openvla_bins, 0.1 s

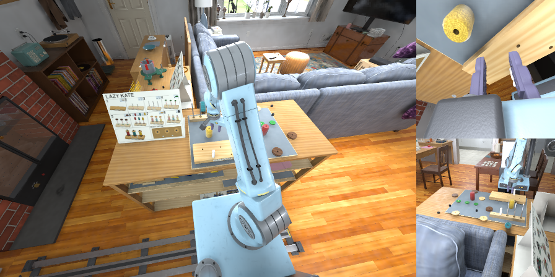R 29 -60 780, 0 62 79, 91 32 -25, 31. Base. Head -10 52. Camera 716, 0 -62 -79

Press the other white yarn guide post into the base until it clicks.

129 119 135 128 137 139 110 128 128 128 128 128
